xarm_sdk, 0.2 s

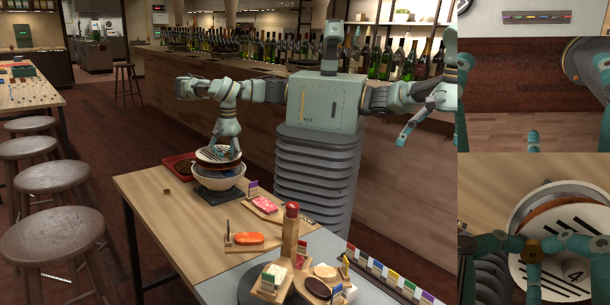R 407 -245 955, 0 1 -100, -45 -89 -1, 21, tips 0 -20 132, 16 8 131, -15 9 131. L 527 364 1141, 0 0 -100, 0 -100 0, 142, tips 0 82 147, 71 -41 147, -71 -41 147. Base. Camera 1375 259 1411, -82 -43 -37, -46 89 0
right.set_servo_cartesian([406.7, -245.1, 954.6, -179.7, 0.2, -26.8])
right.set_gripper_position(125)
right.move_thumb(0.0, -19.6, 131.7)
right.move_index(16.1, 8.2, 131.5)
right.move_middle(-15.2, 9.2, 131.3)
left.set_servo_cartesian([526.7, 363.9, 1140.7, 179.9, 0.1, 0.0])
left.set_gripper_position(850)
left.move_thumb(0.0, 82.0, 146.6)
left.move_index(71.1, -41.0, 146.5)
left.move_middle(-71.1, -41.0, 146.5)
base.move(0.0, 0.0, 0.0)

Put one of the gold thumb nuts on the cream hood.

right.set_servo_cartesian([405.9, -243.7, 953.4, -180.0, 0.2, -64.9])
right.set_gripper_position(37)
right.move_thumb(0.0, -12.2, 127.3)
right.move_index(6.9, 2.5, 126.2)
right.move_middle(-7.0, 2.5, 125.7)
left.set_servo_cartesian([526.6, 363.8, 1140.8, 180.0, 0.1, 0.0])
